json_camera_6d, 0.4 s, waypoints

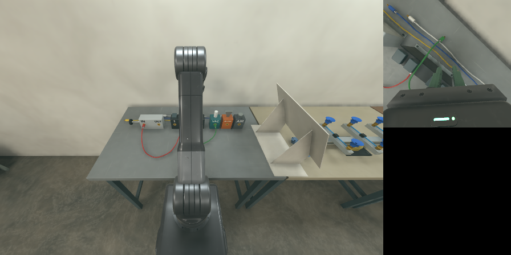R 19 -197 941, -16 59 79, 70 -51 51, 26. Base. Head 0 45. Camera 708, 0 -71 -71
{"arm": {"position": [0.019, -0.197, 0.941], "rotation": [-0.701, -0.633, 0.328, 0.696, -0.505, 0.510], "gripper": 0.026}, "base": [0.000, 0.000, 0.000], "head": [0.001, 0.782]}

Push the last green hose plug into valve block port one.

{"arm": {"position": [-0.019, -0.190, 0.986], "rotation": [-0.414, -0.698, 0.585, 0.910, -0.291, 0.296], "gripper": 0.026}, "base": [0.000, 0.000, 0.000], "head": [0.001, 0.782]}
